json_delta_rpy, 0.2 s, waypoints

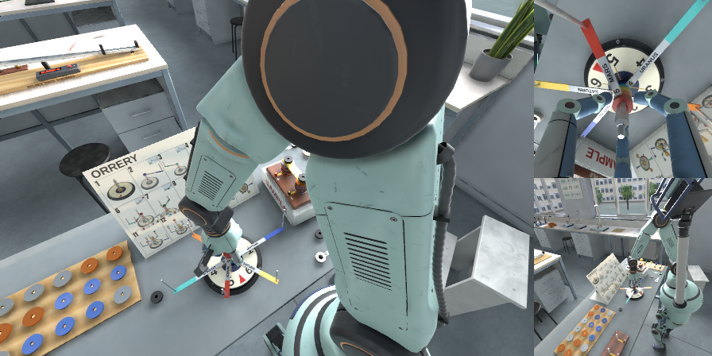R 284 128 940, -1 -3 -100, 99 12 -1, 35, tips 0 -26 147, 23 13 146, -21 12 146. Base. Camera 35 168 1540, 52 -35 -78, -55 -84 0

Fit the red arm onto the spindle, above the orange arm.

{"arm": {"position": {"x": -0.1, "y": -0.1, "z": 0.0}, "grip": 0.30, "thumb": {"thumb_x": 0.0, "thumb_y": -3.0, "thumb_z": -0.5}, "index": {"index_x": 1.8, "index_y": 1.4, "index_z": 0.9}, "middle": {"middle_x": -3.7, "middle_y": 2.6, "middle_z": 0.0}}, "base": {"forward": -0.1, "left": 0.0, "turn_left": 0.0}}
